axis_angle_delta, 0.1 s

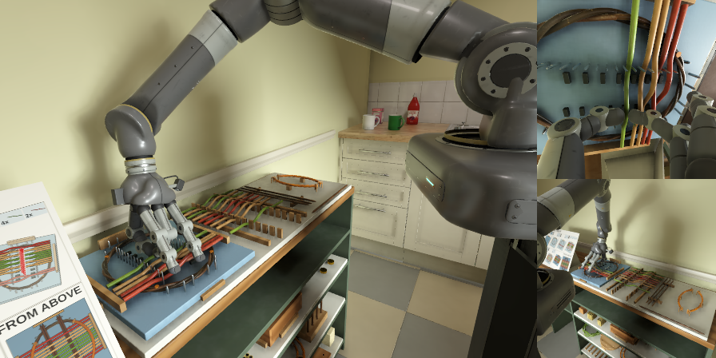R 666 49 58, -13 21 -97, -91 36 20, 4, tips 0 -15 158, 30 105 172, 0 13 160, -30 105 171. Base. Camera 309 518 390, 20 -93 -31, -98 -20 -4

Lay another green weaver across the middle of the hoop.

position: 0.0 0.0 0.1; gripper: 0.5; thumb: 0.0 0.0 0.0; index: 0.0 1.5 -1.0; middle: 0.0 0.0 0.0; ring: 0.0 1.5 -1.1
base: 0.0 0.0 0.0
